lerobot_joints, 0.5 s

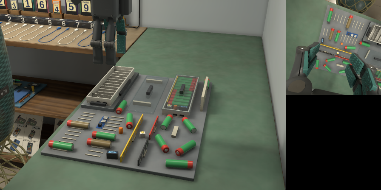R joints 151 35 51 108 -44 -83 51, 617 -139 264, 0 0 -100, -2 100 0, 71. Torso joints 459. Camera 879 -876 541, -22 87 -44, 97 25 1
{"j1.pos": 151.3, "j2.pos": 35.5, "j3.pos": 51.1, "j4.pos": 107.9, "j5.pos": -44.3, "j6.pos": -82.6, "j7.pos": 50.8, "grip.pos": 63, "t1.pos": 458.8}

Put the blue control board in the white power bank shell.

{"j1.pos": 146.0, "j2.pos": 37.5, "j3.pos": 55.1, "j4.pos": 115.5, "j5.pos": -49.8, "j6.pos": -78.6, "j7.pos": 34.8, "grip.pos": 16, "t1.pos": 460.0}
